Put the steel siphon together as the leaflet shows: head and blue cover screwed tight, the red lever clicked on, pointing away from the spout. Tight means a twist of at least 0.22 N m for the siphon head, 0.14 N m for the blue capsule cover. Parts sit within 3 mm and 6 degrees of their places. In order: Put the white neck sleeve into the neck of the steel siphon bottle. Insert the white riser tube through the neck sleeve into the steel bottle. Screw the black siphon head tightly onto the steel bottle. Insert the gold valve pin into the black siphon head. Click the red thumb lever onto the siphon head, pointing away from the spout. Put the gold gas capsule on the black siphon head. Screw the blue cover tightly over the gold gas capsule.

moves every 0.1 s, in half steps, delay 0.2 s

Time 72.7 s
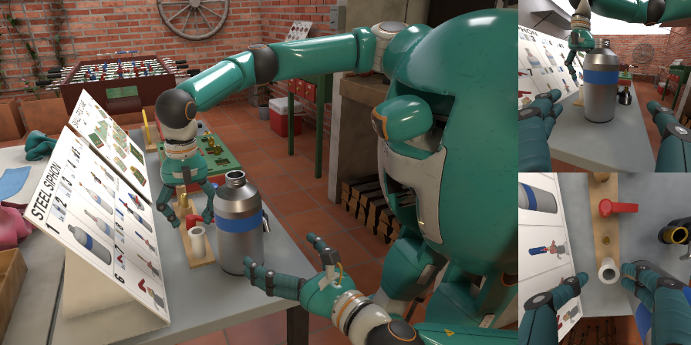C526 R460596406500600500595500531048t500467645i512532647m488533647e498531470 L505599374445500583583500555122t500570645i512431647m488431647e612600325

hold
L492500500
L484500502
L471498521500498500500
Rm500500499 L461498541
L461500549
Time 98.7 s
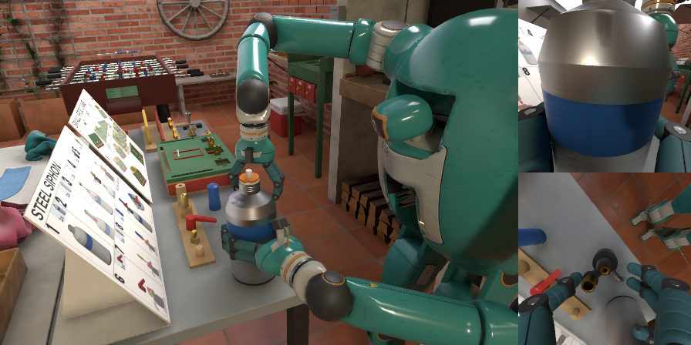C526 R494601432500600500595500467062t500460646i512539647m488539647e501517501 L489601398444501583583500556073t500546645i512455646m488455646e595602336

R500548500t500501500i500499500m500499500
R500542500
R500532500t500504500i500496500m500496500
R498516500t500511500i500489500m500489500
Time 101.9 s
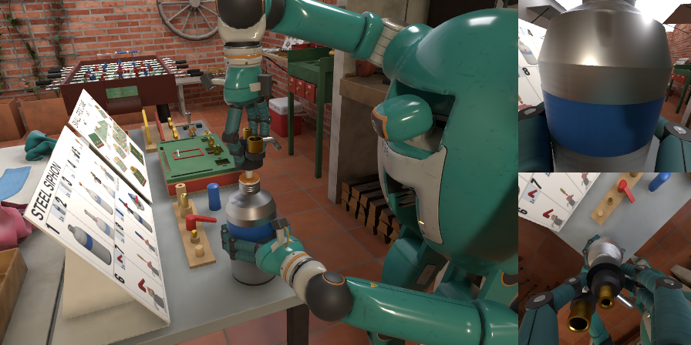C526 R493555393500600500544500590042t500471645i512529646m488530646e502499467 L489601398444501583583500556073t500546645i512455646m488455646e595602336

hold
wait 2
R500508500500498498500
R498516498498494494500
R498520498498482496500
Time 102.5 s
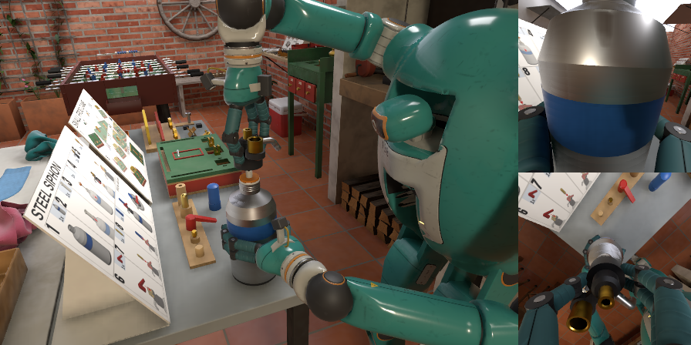C526 R493555393500600500543500590042t500471645i512529646m488530646e502500467 L489601398444501583583500556073t500546645i512455646m488455646e595602336

R500520500500474498500
R500518500500476500500
R500518500500482500500
R500518500
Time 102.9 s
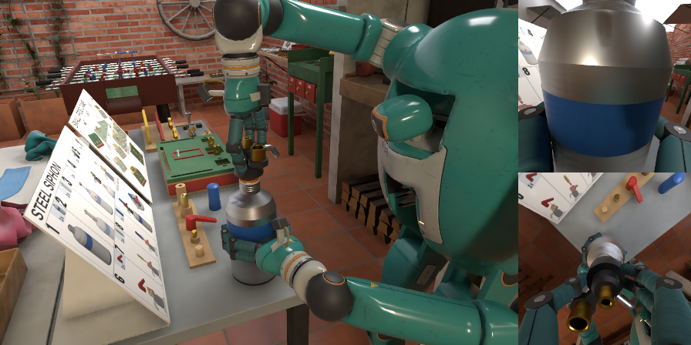C526 R492559393502600499529500596042t500471645i512529646m488530646e501504467 L489601398444501583583500556073t500546645i512455646m488455646e595602336

R500516500502498502500
R500514500
R500512500500500502500
R500508500500500502500
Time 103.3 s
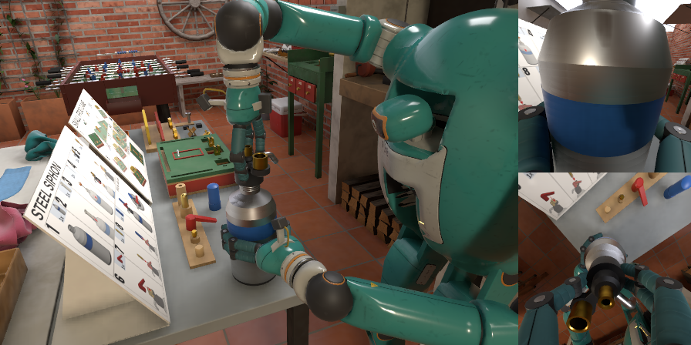C526 R492563393501600500525499597042t500471645i512529646m488530646e500505467 L489601398444501583583500556073t500546645i512455646m488455646e595602336

hold
hold
R500502500500520500500
R498504500500556500500
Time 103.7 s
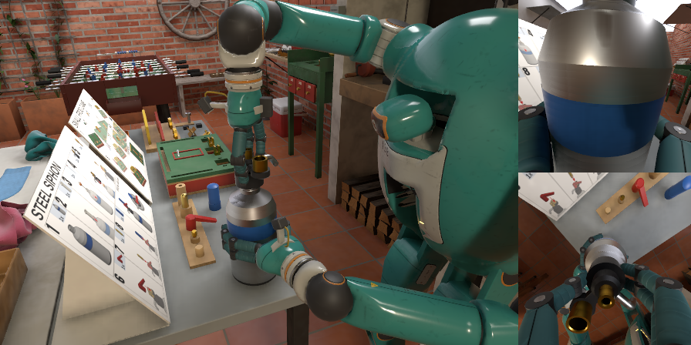C526 R492564393500600500525500597042t500471645i512529646m488530646e500506467 L489601398444501583583500556074t500546645i512456646m488455646e595602336

R498504500500582500500
R498502502500590500500
R498502502500590500500
R498502500500592502500
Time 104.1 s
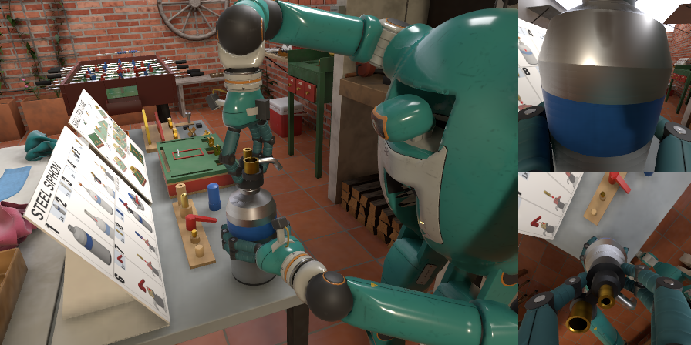C526 R492564393501600500570499571042t500471645i512529646m488530646e500505467 L489601398444501583583500556074t500546645i512456646m488455646e595602336

R498502500500592502500
R498502500498590500500
R498502500498592500500
R498502500500592502500
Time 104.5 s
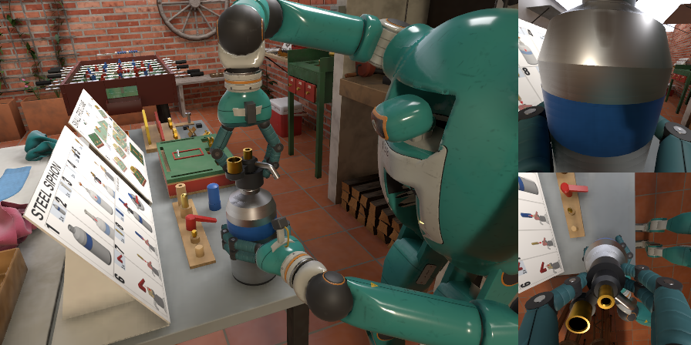C526 R492564393501600500599499512042t500471645i512529646m488530646e501504467 L489601398444501583583500556073t500546645i512455646m488455646e595602336

R498502500500592502500
R498502500500590500500
R496502502500592500500
R496502502500592502500
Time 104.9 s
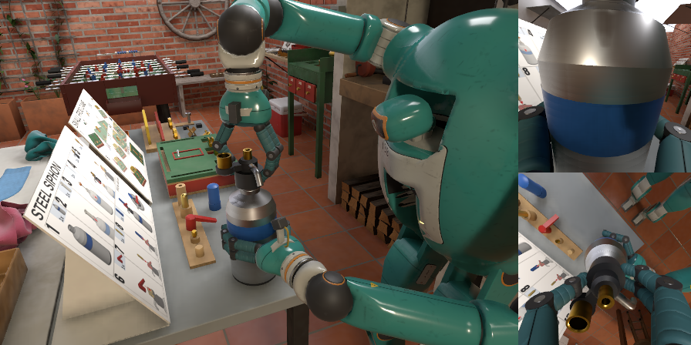C526 R492564393501600500584500446042t500471645i512529646m488530646e501503467 L489601398444501583583500556073t500546645i512455646m488455646e595602336

R498502502498590502500
R498502500498590502500
R496500500500590500500
R498500500500592500500
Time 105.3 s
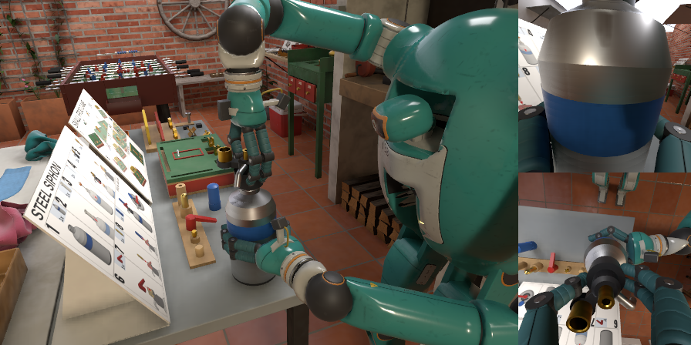C526 R492564393500600500531500405042t500471645i512529646m488530646e501502468 L488601398444501583583500556073t500546645i512455646m488455646e595602336

R498502502500592502500
R498502502500592502500
R498502502500590500500
R498502500500590500500
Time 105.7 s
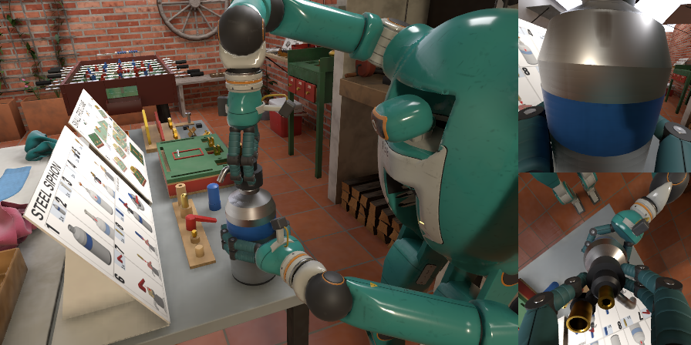C526 R493564393500600500464500407042t500471645i512529646m488530646e502501467 L488601399444501583583500556073t500546645i512455646m488455646e594602336

R498502500500592500500
R498500502498592500500
R498500502498590502500
R498502502500590502500
